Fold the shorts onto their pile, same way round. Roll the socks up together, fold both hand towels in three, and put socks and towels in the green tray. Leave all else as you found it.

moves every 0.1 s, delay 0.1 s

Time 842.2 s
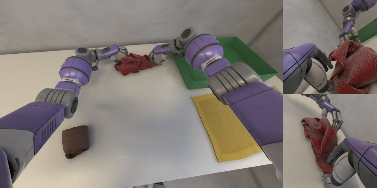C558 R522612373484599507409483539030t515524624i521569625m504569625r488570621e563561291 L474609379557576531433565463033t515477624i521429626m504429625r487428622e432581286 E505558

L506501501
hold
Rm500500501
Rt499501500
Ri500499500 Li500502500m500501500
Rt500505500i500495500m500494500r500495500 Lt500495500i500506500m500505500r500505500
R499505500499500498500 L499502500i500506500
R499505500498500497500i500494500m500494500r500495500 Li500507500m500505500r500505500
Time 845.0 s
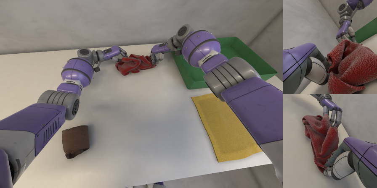C558 R521612373491600504408491539001t516537625i521552626m502553625r487547622e560559293 L475610378556577531433564462000t514462625i522447626m506450626r487453622e432582284 E505558

R504491497499503499500 L495488498498498503500
R504483496499504500500 L494483497497497505500
R504478496500505500500m503488494 L494481496497496505500
R505478496500505500500i496471485e521497495 L493481496497496505500e483497494
R504478496500505500500 L493482496497497505500e483495496
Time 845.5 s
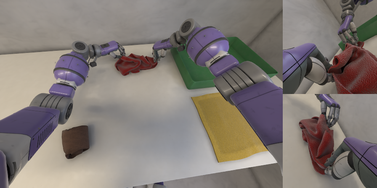C558 R523603371493600504412492546000t515541624i522554627m505543621r487547622e569560290 L471602376548583530431556455000t514462625i522447626m506450626r487453622e425583281 E505558

R504479496500505500500 L493482497497497505500
R503483497500504500500 L495485497497497504500
R502488498 L496489498
R501494499499501500500 L498495499499500501500
hold
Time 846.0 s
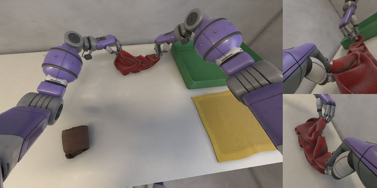C558 R525595370493600504415492551000t515541624i522554627m506543621r487547622e575558289 L468596375542586528429550450000t514462625i522448626m506450626r487453622e420580280 E505558

hold
R500500500
hold
R501497499501501501500 L498497499500498500500
R502493497501502501500 L497493496499497501500
R504489495501504502500 L495488492499495502500
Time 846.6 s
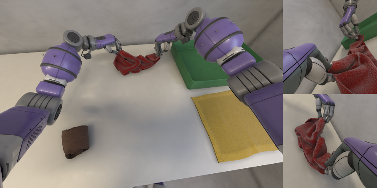C558 R525594369492600505415491553000t515541624i522554627m506543621r487547622e576558288 L468594374540587529430550448000t514462625i522448626m506450626r487453622e419580280 E505558

R505485494501506502500 L493484489499493502500
R506481493502507502500 L491481486498492502500
R506478492502507503500 L490478485497491502500
R507478491502508503500 L490477486497491503500
R507479491502508503500 L490478486498491503500
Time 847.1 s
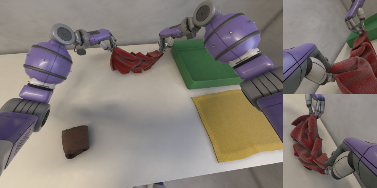C558 R528584365489599509423485562000t515541624i522554627m506543621r487547622e585558284 L463584367532590531436544437000t514462625i522448626m506450626r487453622e410579274 E505558

R507478492502508503500 L490478485497490502500
R506478492502507503500 L490478485497490502500
R506478491502507502500 L490478486497491502500
R507478491502508502500 L490478486497491502500
R506479492503508502500 L491478486497491502500
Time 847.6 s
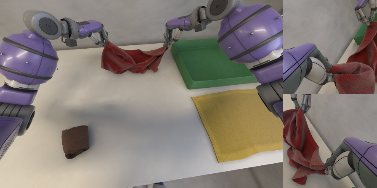C558 R531572361486598515434479572000t515541624i522554627m506543621r487547622e592557279 L457572360523592531447539424000t513462625i522448626m506450625r487453622e403575271 E505558

R506480492503507502500e512494493 L491479487497491502500
R505484494502506502500e510494494 L492483489497493502500
R504487495501505502500 L494487492498495501500
R502492497 L496492495499497501500
hold
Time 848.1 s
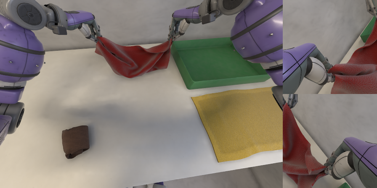C558 R533565358484597520442475577000t515541624i522554627m506543621r487547622e597555277 L454565355517594530455535417000t513462625i522448626m506450625r487453622e400572271 E505558

L500499500499499500500
hold
L500500500500500500500
hold
R500500500501500500500
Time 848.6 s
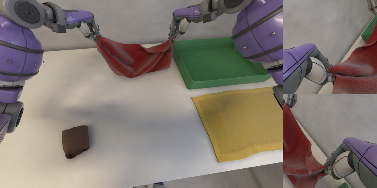C558 R534564358484597520442475577000t515541624i522554627m506543621r487547622e597555277 L453564354516594530456534417000t513462625i522448626m506450625r487453622e400571271 E505558

hold
hold
hold
hold
hold
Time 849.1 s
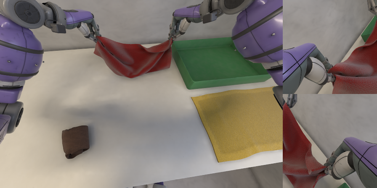C558 R534564358484597521442474577000t515541624i522554627m506543621r487547622e597555277 L453564354516594530456534417000t513462625i522448626m506450625r487453622e400571271 E505558

hold
hold
hold
hold
hold
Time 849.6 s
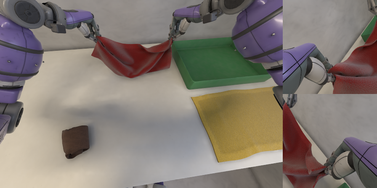C558 R534564358484597521442474577000t515541624i522554627m506543621r487547622e597555277 L453564354516594530456534417000t513462625i522448626m506450625r487453622e400571271 E505558

R500496500 L500496500
R500489500e495496501 L500489500e497487499
R500480500e492490500 L500480500501500500500e496477498
R500472500501500500500e491484500 L500472500e497472498
R500472499e492481500 L500473499e499473500
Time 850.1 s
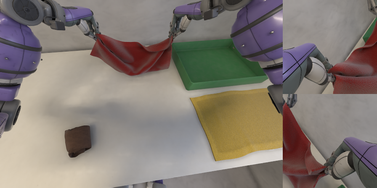C558 R534562359484596521442474577000t515541624i522554627m506543621r487547622e595557278 L453563356516594531456535417000t513462625i522448626m506450625r487453622e399571272 E505558

R500473500e493480499 L500474500e499473499
R500477500e494480498 L500477500500500500500e500475497
R500478500e494480497 L500478500e500476496
R499479499e494479496 L500478500e500475496
R500480500e494479495 L500480500e501475495
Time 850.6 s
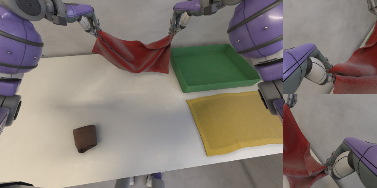C558 R534561364484596522442473577000t515541624i522554627m506543621r487547622e591558282 L454561360517593531456536417000t513462625i522448626m506450625r487453622e399568276 E505558

R500484500e492481495 L500485500e501477494
R500490500e491484493 L500490500499500500500e502479492
R500501500499501500500e493494494 L500500500e502488493
R500504501e496500498 L500504500499500500500
hold
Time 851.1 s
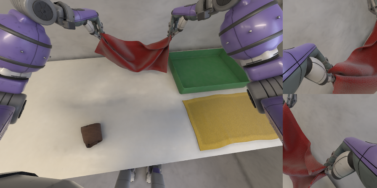C558 R534568369484597520442474577000t515541624i522554627m506543621r487547622e589562284 L454568365517594530456534417000t513462625i522448626m506450625r487453622e400569278 E505558

hold
hold
hold
R504499494500501500500 L501498496
R508499488501502500500 L501498492
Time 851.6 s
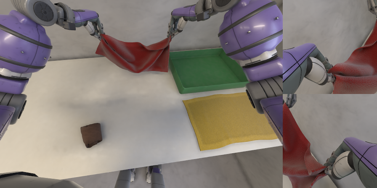C558 R535567368485597521443474578000t515541624i522554627m506543621r487547622e589562283 L454567364517594530456534417000t513462625i522448626m506450625r487453622e400569277 E505558

R512499481501503500500 L501499487
R514499476501505501500 L501499484500501500500
R516499473501505501500 L501499482
R518499471501506501500 L502499480500501501500
R519499471501506501500 L502499480
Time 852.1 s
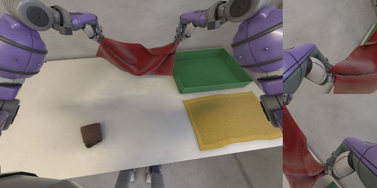C558 R542567357485596524449472581000t515541624i522554627m506543621r487547622e597565275 L455567357517594530455534417000t513462625i522448626m506450625r487453622e397570273 E505558

R519499471501506501500 L501498480
R519499470501506501500 L501499480500501500500
R518499471502505501500 L502499480
R518499471502505501500 L502499480
R518499471501506500500 L501499480499501500500
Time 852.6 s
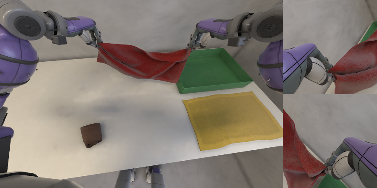C558 R553567340486595529459468585000t515542624i522554627m506543621r487547622e611566255 L456567345517594530454535418000t513462625i522448626m506450625r487453622e392569265 E505558

R517500472501506500500 L501499481
R516500475501505501500 L501499483
R513500481500504501500 L501499487
R510499486500503500500 L501500490500501500500
R505499492 L500500495
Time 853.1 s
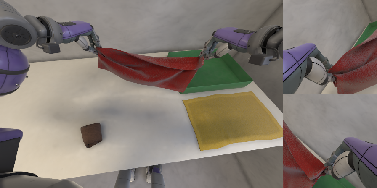C558 R560566328488594532467466588000t515542624i522554627m506543621r487547622e619561240 L456566337517594530453534418000t513462625i522448626m506450625r487453622e388568260 E505558

hold
hold
hold
B498500502
B489498514
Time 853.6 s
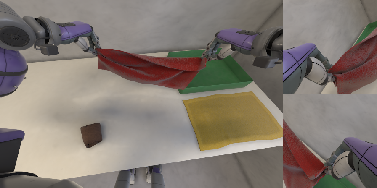C558 R561566327488594532467466588000t515542624i522554627m506543621r487547622e619560239 L456566336517594529453534419000t513462625i522448626m506450625r487453622e388568260 E505558

B475495532
B462491548
L501497494 B455490555
B457490553
B466493542
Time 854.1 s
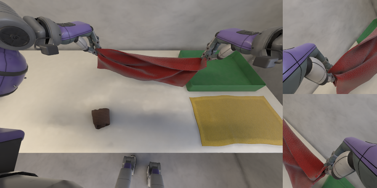C558 R561566328488594532467466588000t515542624i522554627m506543621r487547622e620560240 L457566336517594530453534419000t513462625i522448626m506450625r487453622e389568265 E505558

B482496523
hold
hold
hold
hold
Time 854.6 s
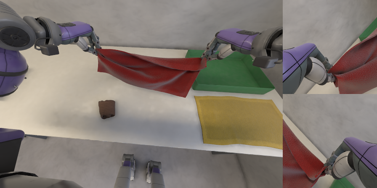C558 R561566327489594532467466588000t515541624i522554627m506543621r487547622e619560238 L457566336517594529453534419000t513462625i522448626m506450625r487453622e388568259 E505558

hold
hold
hold
hold
hold
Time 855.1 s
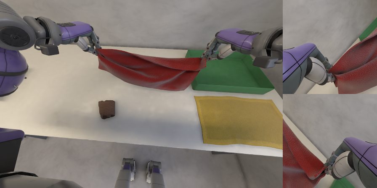C558 R561566327488594532467466588000t515541624i522554627m506543621r487547622e619560239 L457566336517594529453534419000t513462625i522448626m506450625r487453622e388568260 E505558

hold
hold
hold
hold
hold
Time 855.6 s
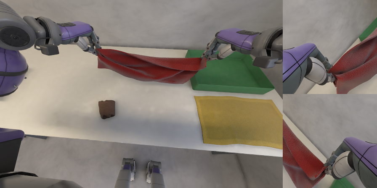C558 R561566327488594532467466588000t515541624i522554627m506543621r487547622e619560239 L457566336517594530453534419000t513462625i522448626m506450625r487453622e388568260 E505558

hold
hold
hold
hold
hold
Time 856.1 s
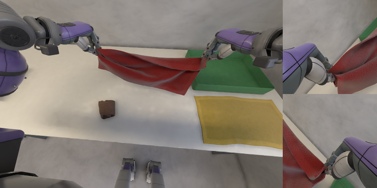C558 R561566327488594532467466588000t515541624i522554627m506543621r487547622e619560239 L457566336517594530453534419000t513462625i522448626m506450625r487453622e388568260 E505558

hold
hold
hold
hold
hold
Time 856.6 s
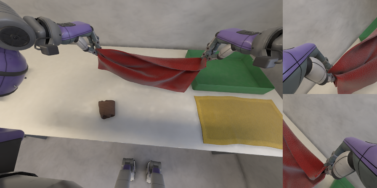C558 R561566327488594532467466588000t515541624i522554627m506543621r487547622e619560239 L457566336517594530453534419000t513462625i522448626m506450625r487453622e388568260 E505558

hold
hold
hold
hold
hold
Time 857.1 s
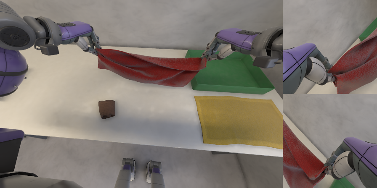C558 R561566327488594532467466588000t515541624i522554627m506543621r487547622e619560239 L457566336517594530453534419000t513462625i522448626m506450625r487453622e388568260 E505558

hold
hold
hold
hold
hold
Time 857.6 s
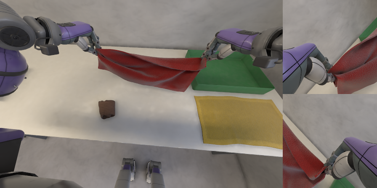C558 R561566327488594532467466588000t515541624i522554627m506543621r487547622e619560239 L457566336517594530453534419000t513462625i522448626m506450625r487453622e388568260 E505558

hold
hold
hold
hold
hold
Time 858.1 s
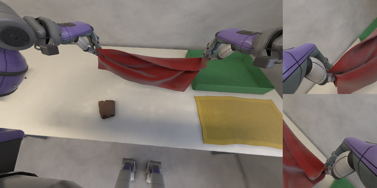C558 R561566327488594532467466588000t515541624i522554627m506543621r487547622e619560239 L457566336517594530453534419000t513462625i522448626m506450625r487453622e388568260 E505558

hold
hold
hold
hold
hold
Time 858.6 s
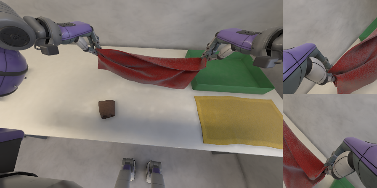C558 R561566327488594532467466588000t515541624i522554627m506543621r487547622e619560239 L457566336517594530453534419000t513462625i522448626m506450625r487453622e388568260 E505558

hold
hold
R500501500 L500501500
R500508500499500500500e501505500 L500508500499500500500e497502500
R500518500e503512501 L500518501e494507501
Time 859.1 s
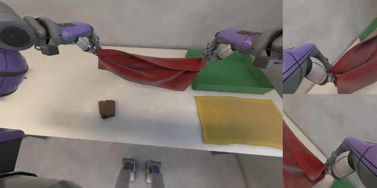C558 R561567327489594531467467588000t515541624i522554627m506543621r487547622e620560239 L457567336517594529453534419000t513462625i522448626m506450625r487453622e388567259 E505558

R500526500499500500500e504519502 L500526500499500500500e492513501
R500525500e504520501 L500525500e492515501
R500523500e504518500 L500524499e493514500
R500521500e504517500 L500521499e493513500
R500514500501500500500e504514501 L500514500501500500500e494511502
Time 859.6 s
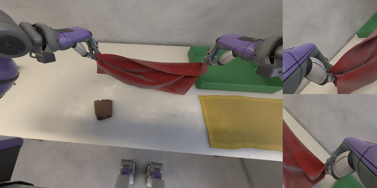C558 R560567321489595530467467589000t515541624i522554627m506543621r487547622e621557233 L456567330517594528453533418000t513462625i522448626m506450625r487453622e384562253 E505558

Re504510502 L500505500e495505503
R500500500501500500500 L500500500501500500500e496500502
hold
hold
hold
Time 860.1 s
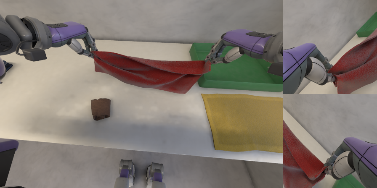C558 R560563320488594532467466588000t515541624i522554627m506543621r487547622e622555232 L456563328517594530453534419000t513462625i522448626m506450625r487453622e382558253 E505558

R502506504499500500500 L501506504499500500500
R503510509498500499500 L501510510498500501500
R505516514497500499500 L502516516497500502500
R506520518496500499500 L503520520496500502500
R507523521496500498500 L504523522496500502500
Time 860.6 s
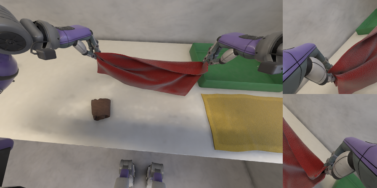C558 R562569324489595528467470589000t515541624i522554627m506543621r487547622e621557235 L457569333516595526452531418000t513462625i522448626m506450625r487453622e384560256 E505558

R507524522496500498500 L504524523496500503500
R507525522496500498500 L504525525496499503500
R506525522495500498500 L504525525496499503500
R506525523495500498500 L503525525495500503500
R505524524495500498500 L503525525495500503500
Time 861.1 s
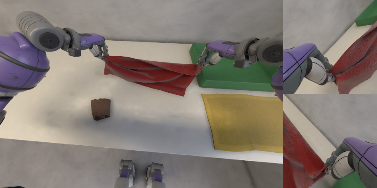C558 R565582335493598520466479592000t515541624i522554627m506543621r487547622e616564243 L458582346511598519451521415000t513462625i522448626m506450626r487453622e393568265 E505558

R504524523495500498500 L503523525496500502500
R503524523495500498500 L503524525496500502500
R502524523496500498500 L502524525496500503500
R502524523496500498500 L502524525495499503500
R502524524495500497500 L503524526495499503500
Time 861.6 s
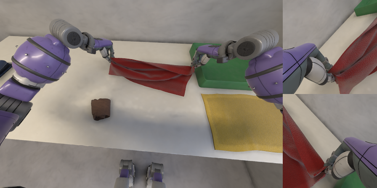C558 R567596348496599510465489593000t515541624i522554627m506543621r487547622e606570256 L460596360506599509451510414000t513461625i522448626m506450626r487453622e405572276 E505558

R502524524495501497500 L503524526496500503500
R502523524495501498500 L503523526496500503500
R502523523495500498500 L502523525495500503500
R501523524495500498500 L503523526495500503500
R501523524495500498500 L503523525496500503500
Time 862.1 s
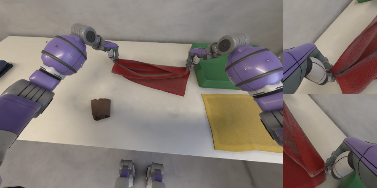C558 R568607360500600501465499594000t515541624i522554627m506543621r487547622e598572266 L461607372501600500450500413000t513461625i522448626m506450626r487453622e415572285 E505558

R502522523495500498500 L502522525496500503500
R502520521496500498500 L502520523496500503500
R502516516497500498500 L502516518497500502500
R501511512498500498500 L501512513498499502500
R501506506 L500506507
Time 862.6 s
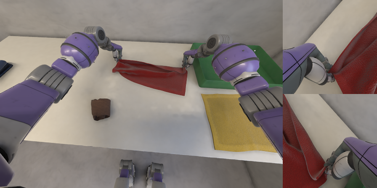C558 R569618370502600492465508593000t515542624i522554627m506543621r487547622e587569278 L462618383497600492450492414000t513461625i522448626m506450626r487453622e430567295 E505558

hold
hold
hold
hold
hold
